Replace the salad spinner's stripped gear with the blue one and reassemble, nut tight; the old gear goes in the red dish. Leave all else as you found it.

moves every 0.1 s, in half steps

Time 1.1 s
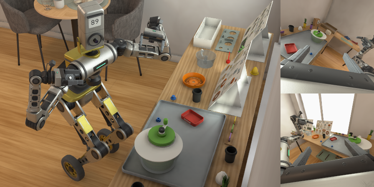C537 R424776645595517525527484405110e359838632 L512779715488526404403477506110e535832788

hold
R500496500 L500496500
R500488500e500488500 L500488500e500488500
R500476500e502478501 L500478500e500478500
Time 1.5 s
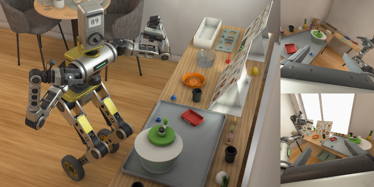C537 R424774644595517525527484405110e359837632 L512777715488526404403477506110e535831787

R500466500e502466501 L500466500e499466502
R500458500e498456499 L500456500e500456500
R500448500e494446500 L500448500e503448497
R500448500e494448498 L500450500e503450497
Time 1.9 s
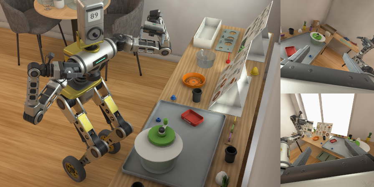C537 R424764644595517524527484405110e358827632 L512767715488526404403477506110e535822787

R500462500e500462500 L500462500e500462500
R500466500e502466501 L500464500e499464502
R500462500e500462500 L500460500e500462500
R500460500e500462500 L500462500e500462500
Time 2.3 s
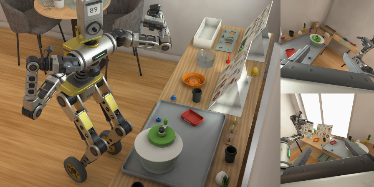C537 R424757645595517525527484405110e358818632 L512760715488526404403477506110e535813787

R500460500e500460500 L500462500e500462500
R500462500e502462501 L500462500e500462500
R500462500e502462501 L500460500e500460500
R500460500e500460500 L500460500e500460500
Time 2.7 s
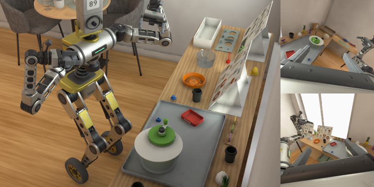C537 R424748645595517525527484405110e358810632 L512751715488526404403477506110e535804787

R500460500e500460500 L500460500e500460500
R500460500e500462500 L500460500e500460500
R500460500e500460500 L500460500e500460500
R500462500e502462501 L500462500e500462500
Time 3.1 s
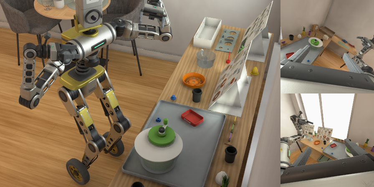C537 R424739645595517525527484405110e358801632 L512742715488526404403477506110e535796787

R500460500e500460500 L500460500e500460500
R500460500e500460500 L500460500e500460500
R500468500e504468500 L500468500e498468504
R500480500e508482501 L500480500e496480505
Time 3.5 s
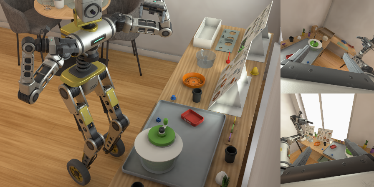C537 R424731645595517525527484405110e358793632 L512734715488526404403477506110e535788787

hold
R500498500
hold
hold
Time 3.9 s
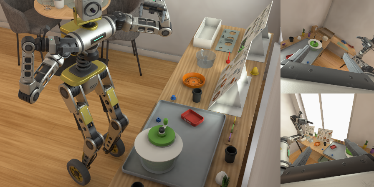C537 R424730645595517525527484405110e359792632 L512733715488526404403477506110e535787788

hold
hold
B502500494
B505500483
B509500470
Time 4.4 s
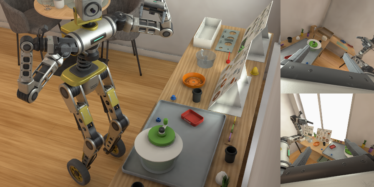C537 R422730644596517521524484404110e357792633 L512733711485526405403477509110e537787785

B512499458
R498500499 L499500497 B516499448
B518499439
B520499432
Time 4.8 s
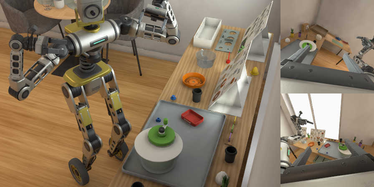C537 R410730639598517505508484402110e345792639 L510733690469526408406477525110e546787761

B521499427
B522499424
L501498498 B523498423
B523498425
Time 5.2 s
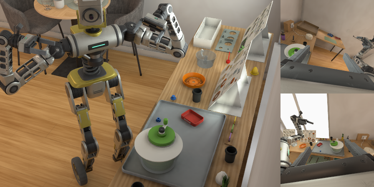C537 R394730637597517485488484402110e329792651 L503733667451526416413477544110e552786725

B521498428
L499500502 B519499433
B517499440
B515499450
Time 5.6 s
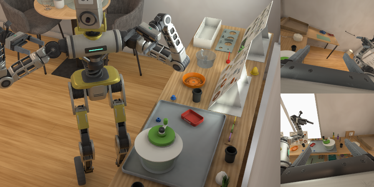C537 R377730638592517464466484407110e318792664 L489733643434526429425477562110e551786692

B512500460
B508500471
B505500483
R502500501 L503500503 B503500497
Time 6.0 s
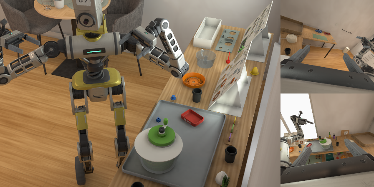C537 R371730639589517457460484410110e313792671 L484733636429526435430477567110e548786677

B504500513
B508500531
R503500497 B513501546
B517501558
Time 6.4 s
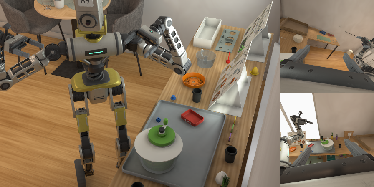C537 R381730629593517467469484406110e319792659 L493733638436526427423477560110e552787683

L503500499 B520501564
L502500501 B520501566
B518501562
B515501553
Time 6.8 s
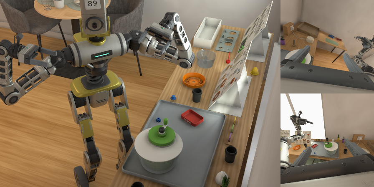C537 R402730613597517485488484402110e335792630 L511733643451526417413477544110e559787700

B511500539
B506500522
hold
R495498502 L496498498
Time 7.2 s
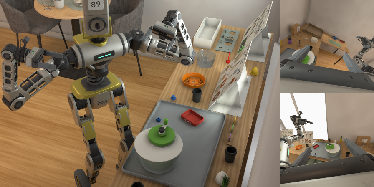C537 R409730609598517491493484401110e343792619 L515733646456526414411477539110e561787707

hold
L500500500
hold
hold
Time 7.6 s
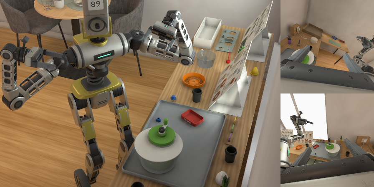C537 R408730609598517491493484401110e342792620 L515733645456526414411477539110e561787706

hold
R509504484505500498460 L496508483501506492460
R520508467512502498460 L493518465501516481460
R533516447519502497460 L490530442502526470460
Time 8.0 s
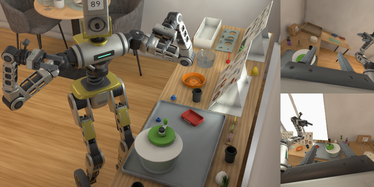C537 R410731606598516491493488401074e343792620 L514735642453529417412483544070e561786704

R546520432524504495460 L485542427501534461474
R560528419526504494460 L477556415502540453500
R569536414528504494465 L473568409502546449500
R575546419529506499500 L471578410501550446500
